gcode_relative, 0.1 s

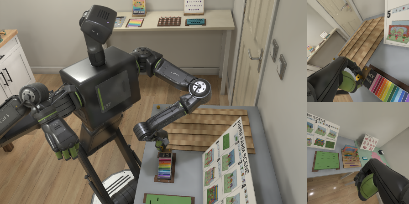R 302 -309 420, 0 0 -100, 100 0 0, 0, tips 21 44 80, 18 46 124, 6 44 74, -10 40 66, -22 38 60. L 253 103 72, 0 1 -100, 22 -98 0, 11, tips 16 -33 124, 23 -57 125, 6 -61 125, -11 -43 56, -22 -42 51. Base. Camera 914 -488 1069, -59 51 -63, 69 72 -7

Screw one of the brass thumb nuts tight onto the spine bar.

T2 G91 G1 X0.6 Y-0.8 Z0.0 A0.0 B-0.3 C-12.2 S0.0
